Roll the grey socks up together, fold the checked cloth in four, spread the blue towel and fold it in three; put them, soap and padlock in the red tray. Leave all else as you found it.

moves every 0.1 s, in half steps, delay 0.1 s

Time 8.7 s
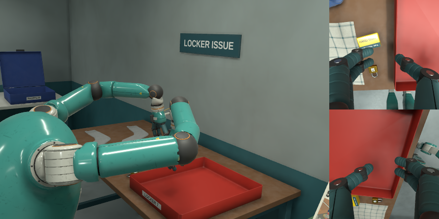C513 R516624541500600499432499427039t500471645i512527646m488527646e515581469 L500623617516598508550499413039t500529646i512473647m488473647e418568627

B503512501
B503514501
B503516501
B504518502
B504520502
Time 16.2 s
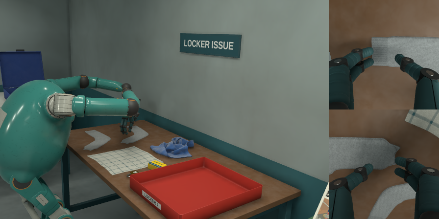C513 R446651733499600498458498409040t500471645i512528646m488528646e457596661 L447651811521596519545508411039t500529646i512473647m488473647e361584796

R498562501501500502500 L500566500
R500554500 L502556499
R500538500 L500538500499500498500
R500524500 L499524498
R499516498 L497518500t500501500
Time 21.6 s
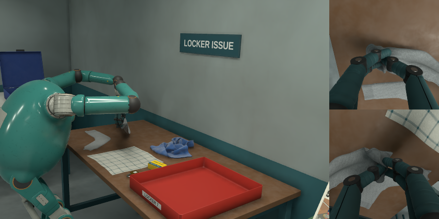C513 R434636722500600499467499406000t500494645i512505647m488506647e459590655 L428636790512599511552503415000t500501643i512505644m488489645e350575801

R444490437500484500500 L413488436482484519500e467482510
R444508450500488500500 L420508448488488514500
R442530464498494501500 L426532463492494509500
R440550478 L433554478
R439564486 L437566487497498502500
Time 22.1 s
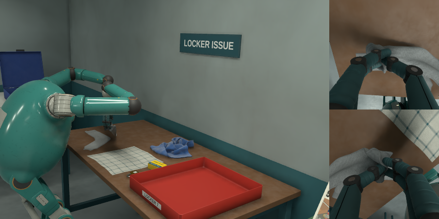C513 R419638708500600499477500403000t500494645i512505647m488506647e461591649 L407638776501600501560500420000t500501643i512505644m488489645e340572804

R439568489 L440570491
R439568489 L441568489
R441564489 L443562488
R447558490501500502500 L447558490
R453552491 L451552492e475512504
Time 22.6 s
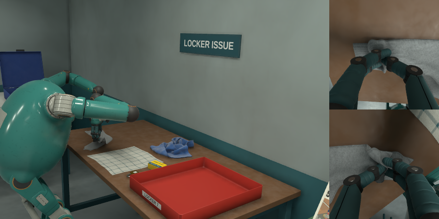C513 R402656705500600499477499403000t500494645i512505647m488506647e458603656 L390656773500600500561500421000t500501643i512505644m488489645e329578808

R458544492t500529481i500476486m500475486 L460544493i500518488m500521490
R474524495t500519488i500485491m500484491 L476524495t500485489i500508493m500514494
R492508499t500500497i500503498m500501498 Lt500505498i500489500m500500499
Rt500485500i500516500m500514500 L500502500t500520502i500477502m500490502
Rt500482501i500518500m500516500 L500502500t500523503i500481502m500488502
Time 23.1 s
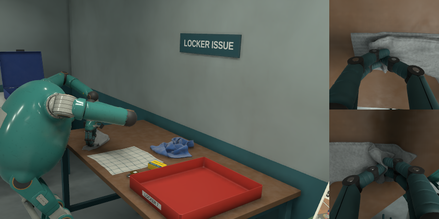C513 R395663704500600499477499403000t500493644i512507646m488508646e455610660 L383663771500600500561500421000t500503641i512500643m488489644e324580809

Rt500484502i500515501m500515501 Lt500521504i500481503m500489502
Rt500494501i500506501m500506501 Lt500508502i500487502m500495501
Lt500501500i500490501
Rt500496500i500505500m500505500 Lt500503500i500488501m500496500
R499500496t500490500i500510500m500510500 L498500504t500510500i500481500m500489500
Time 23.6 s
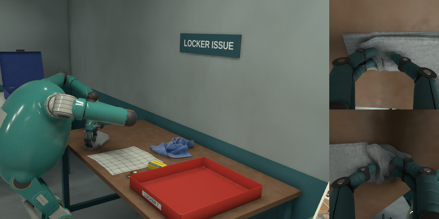C513 R395663704500600499477499403029t500476645i512523647m488523647e455610660 L383663771500600500561500421029t500524645i512478646m488477647e324581809

R497498490 L495498509i500481499m500488499
R497498487t500494500 L493498510i500485499m500490499
R497498490i500503500 L492498509m500496500
R497498490 L493498508i500496500m500501500
R497492490m500501500 L495492509t500494499i500502501m500504500
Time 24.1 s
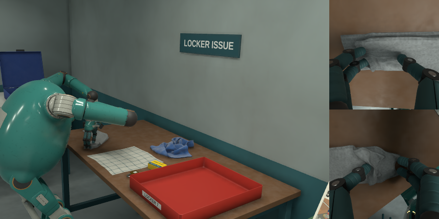C513 R395662701500600499477499403049t500466645i512532647m488532647e455610659 L382663773500600500561500421055t500534646i512458646m488464646e322580809

R498460491 L493462508t500486497i500511500m500510499
R503428490t500504500i500496500m500496500 L495430504t500484496i500514499m500511498
R517418482t500504499m500496499 L500422490t500494498i500509499m500505499
R535426473t500515496i500488497m500488497 L506436472t500510502i500499501m500494501
R566444457t500504499i500496499m500496499 L514458449t500519503i500493501m500488501
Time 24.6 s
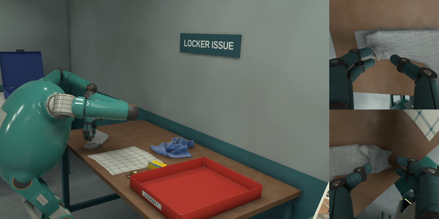C513 R397648698500600500477500403042t500470645i512529647m488529646e457602658 L381649773500600500561499421031t500520642i512470645m488474645e317574809

R590456443t500512497i500490498m500490498 L521476429t500516502i500493501m500489501e562490493
R602464439t500495502i500504501m500504501 L524486416e579490488
R602468442t500494502 L523490409500502500500
R597472449499510498500m500506502 L521496403500514500500
R588476457499524498500 L522500397502530499500
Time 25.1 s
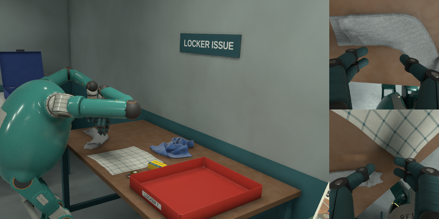C513 R421637683499600500476500403036t500473645i512527646m488526646e463590626 L387643752500600500559500420059t500538645i512463647m488462646e334572806

R582478465500540500500 L523504389502548499500
R576482472500550500500 L520508381500562500500e621510437
R574484478499556498500 L519512377501568502500e623508421
R569488482499556498500 L518514375501568502500e616510408
R568486483500558500500 L520512371500570500500e606510396
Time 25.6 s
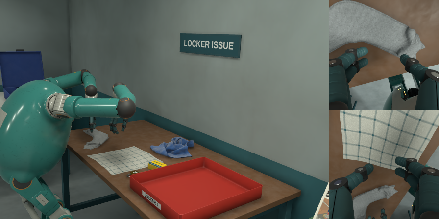C513 R442631675499600499438499421040t500471645i512528646m488528647e458583604 L392645721500600502512502401059t500539645i512462647m488462646e365574792

R563488484500554500500 L517512381500564500500
R540494490500532500500 L508508426500540500500
hold
L500500500
hold
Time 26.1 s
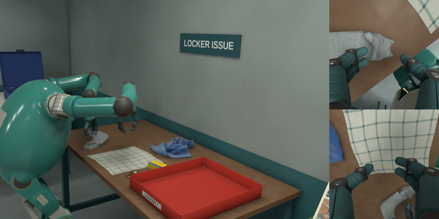C513 R453629672499600500417499444040t500471645i512528646m488528647e456581599 L395647701500600503474503403059t500539645i512462647m488462646e384576771

L500500500500500500500
hold
L499518508500498500500
L495550524500494500500
L492568529500492500500
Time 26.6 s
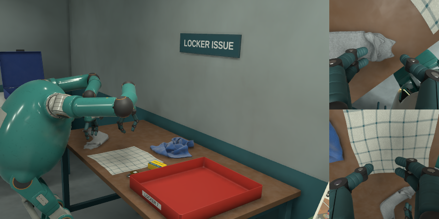C513 R453629672499600500417499444040t500471645i512528646m488528647e456581599 L395650702500600503476503403059t500539645i512462647m488462646e384577772

R500500500 L494566528500494500500
L495552519500496500500
L498532507
L498518501
L500510500
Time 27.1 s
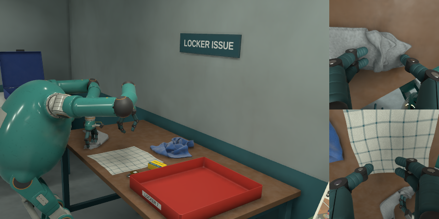C513 R453629672499600500418499443040t500471645i512528646m488528647e456581599 L394664707500600503479503402059t500539645i512462647m488462646e381587777

L500508500
L500508500
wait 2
Lm500499501
Lt500501501i500499501
L501504502t500495501i500505501m500505501
L501504504t500495500i500505500
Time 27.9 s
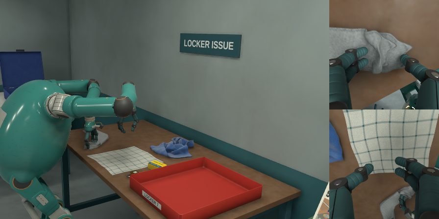C513 R453629672499600500418499443040t500471645i512528646m488528647e456581599 L394664707500600503480503402059t500539645i512462646m488462646e382588776

L502506506t500495500i500505500m500505500
L502506506t500495500i500505500m500505500
L502506506t500495500i500505500m500505500
L500506507t500495500i500505500m500505500
L500506507t500495500i500505500m500505500
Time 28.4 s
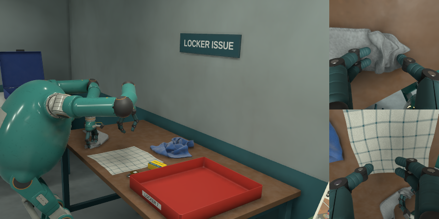C513 R453629672499600500418499443040t500471645i512528646m488528647e456581599 L394664708500600503479503402047t500532646i512468646m488468646e381588777

L502506506t500495500i500504500m500504500
L502506506t500495500i500504501m500504501
L500506507t500495500i500504501m500504501
L500506507t500495500i500504501m500504501
L501506504t500495500i500505500m500504500
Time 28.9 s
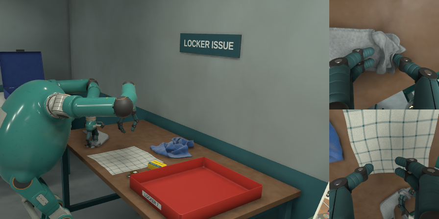C513 R453629672499600500418499443040t500471645i512528646m488528647e456581599 L394664710501600503480503402033t500525646i512475646m488475646e380587779

L501506504t500495500i500505500m500504500
L500506507t500495500m500504500
L500506507t500495500i500504501m500504501
L502506506t500495500i500504501m500503501
L501506504t500495500i500504501m500503501
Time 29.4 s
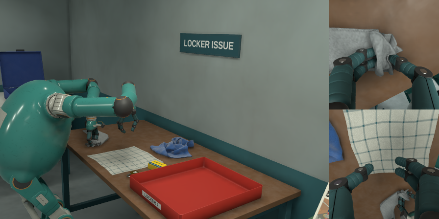C513 R453629672499600500418499443040t500471645i512528646m488528647e456581599 L395664712501600503479503402019t500517646i512481646m488481646e379587780

L501506504t500495500i500504501m500504501
L500506507t500495500i500505501m500504501
L500506507t500494499i500505500m500504500
L501506504t500494499i500505500m500504500
L501506504t500494499i500505500m500504500
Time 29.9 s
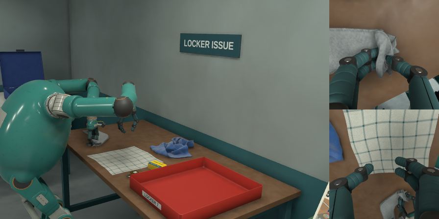C513 R453629672499600500418499443040t500471645i512528646m488528647e456581599 L395664713501600503479503402006t500511646i512488646m488488646e377587781

L501506504i500500501
Lt500499499i500499500m500504500
Lm500504500
Lm500504500
Lt500491497i500504499m500503499
Lt500480490i500513495m500512495
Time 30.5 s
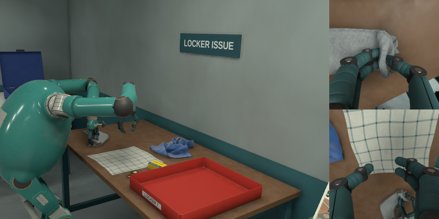C513 R453629672499600500418499443040t500471645i512528646m488528647e456581599 L395664714501600503479503402003t500511646i512490646m488491646e377587782

Lt500470481i500521489m500520489
Lt500469479i500523488m500523488
Lt500470480m500522488
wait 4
L490500457
L480494415
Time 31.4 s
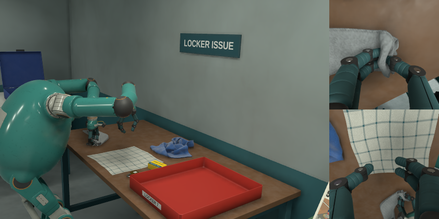C513 R453629672499600500418499443040t500471645i512528646m488528647e456581599 L395664714501600503480503402000t500507645i512491645m488492645e377587782

L478490396500500500500
L479482407496500501500
L490460465472500506500
L506442531446500511500
L514456575434500516500
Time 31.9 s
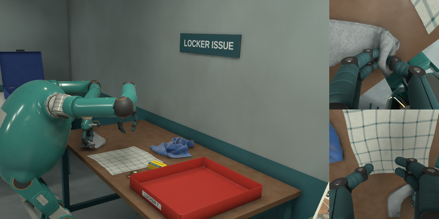C513 R453629671499600500418499443040t500471645i512528646m488528647e456581599 L391657695497599490480489403000t500507645i512491645m488493645e385589770

L517484591432500517500
L519520591431500515500
L519542584437500513500t500471481m500521489
L510534553460500508500t500480487i500514493m500513493
L505514519t500499497i500500499m500499499
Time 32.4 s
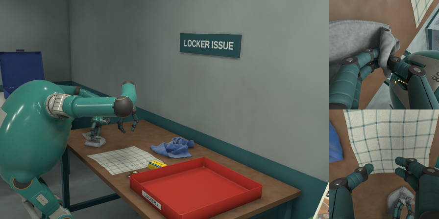C513 R453629672499600500418499443040t500471645i512528646m488528647e456581599 L396658717486576436486435426000t500507645i512492645m488493645e349605801

Lt500512501i500489502m500488502
Lt500514501i500487502m500487502
Lt500514502i500488502m500488502
Lt500506501i500495501m500495501
Lt500501500i500499500m500499500
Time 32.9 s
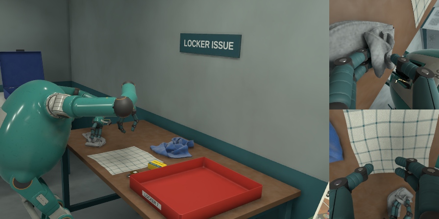C513 R453629672499600500418499443040t500471645i512528646m488528647e456581599 L396659717486574434485433427025t500522646i512480647m488480647e346607802

L501498502
L503490513503500498500
L505478526510500497500t500504500i500496500m500496500
L506460528526500495500t500510500i500490500m500489500
L504442515544500492500m500490500
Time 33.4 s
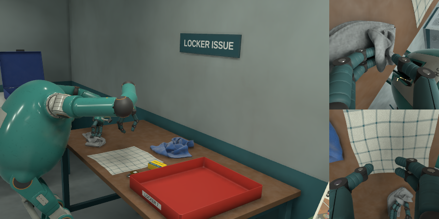C513 R453629672499600500418499443040t500471645i512528646m488528647e456581599 L397656721487578439484437424029t500524646i512477647m488478647e346605802

L496434478559500488500
L487436440565500486500e611390438
L481458409565500486500t500501500
L480480395559500488500
L484492424538498491500
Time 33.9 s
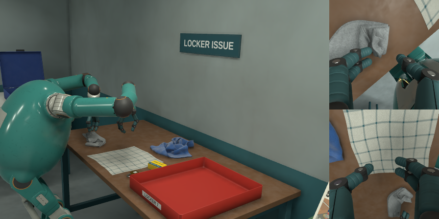C513 R453629672499600500418499443040t500471645i512528646m488528647e456581599 L394642709497599489479488403045t500532646i512470647m488469647e368580790

L492498470
hold
hold
L510538510524502495500
L517574519545504490500
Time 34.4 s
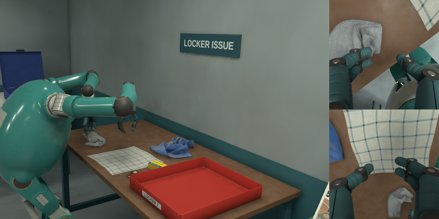C513 R453629672499600500418499443040t500471645i512528646m488528647e456581599 L393642703501600502480502402045t500532646i512470647m488469647e381573775

L516580518540504492500
L510568513524502495500
L503560508
L500550503t500495500i500505500m500504500
L501530502503500500500m500505500
